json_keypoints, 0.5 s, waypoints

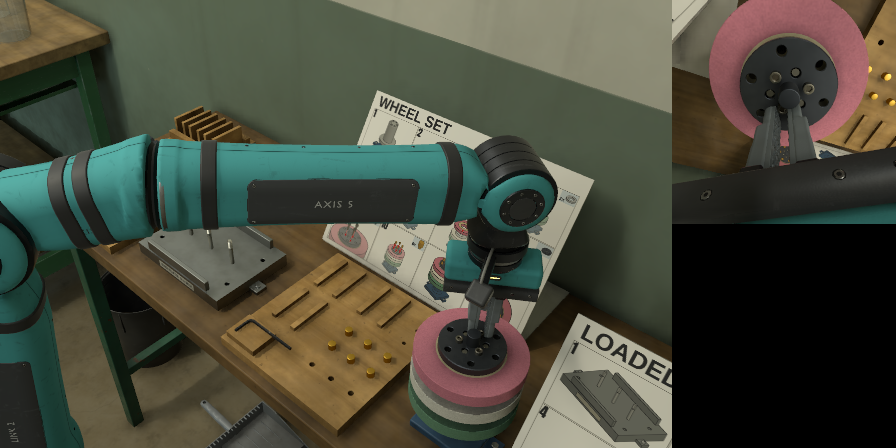R 398 -520 1008, 0 0 -100, -27 96 0, 9. Base. Camera -211 -608 1644, 70 34 -62, 44 -90 0
{"arm": {"points": [398.0, -520.0, 1128.0, 402.4, -534.5, 1008.1, 394.5, -506.2, 1008.0]}, "base": [0.0, 0.0, 0.000]}

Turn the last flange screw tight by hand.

{"arm": {"points": [394.4, -526.2, 1128.0, 384.6, -535.0, 1008.0, 405.0, -518.2, 1008.0]}, "base": [-0.1, -0.2, 0.000]}
